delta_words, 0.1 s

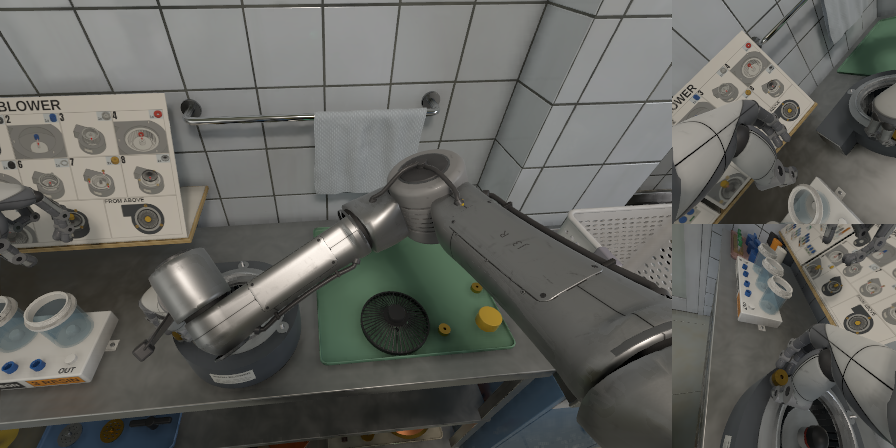R -288 546 290, 1 100 0, -86 1 52, 28, tips 15 28 134, 26 73 136, 7 72 135, -11 46 61. L -475 384 351, 0 100 0, -25 0 -97, 40, tips 14 -22 134, 25 -79 135, 7 -79 135, -11 -43 71. Base. Camera 662, 0 69 73, 100 0 0

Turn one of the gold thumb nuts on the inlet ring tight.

R up 1 tipnear 1 ccw 27 tipleft 1 open 2t500499500i500501500m500501500r500499506 L right 0 open 1t500500500m500500500r500499499 B500500500
